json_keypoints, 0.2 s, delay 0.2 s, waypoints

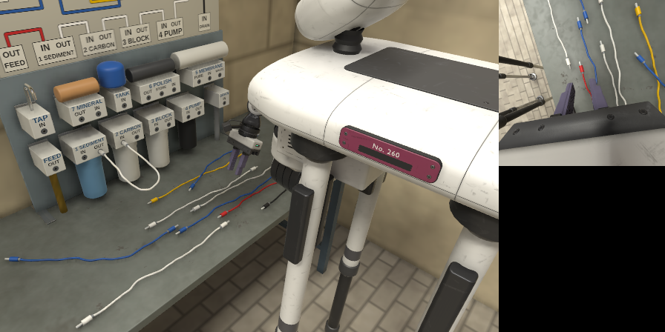R 548 -105 168, 3 43 -90, 100 -10 -1, 28. Base. Camera -154 637 855, 54 -63 -55, -74 -67 3
{"arm": {"points": [544.6, -155.7, 276.5, 524.4, -102.3, 168.2, 572.5, -106.9, 167.8]}, "base": [0.0, 0.0, 0.000]}

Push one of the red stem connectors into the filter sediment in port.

{"arm": {"points": [541.4, -112.4, 185.2, 519.1, -60.8, 76.5, 567.4, -62.9, 76.3]}, "base": [-0.4, -0.4, 0.000]}
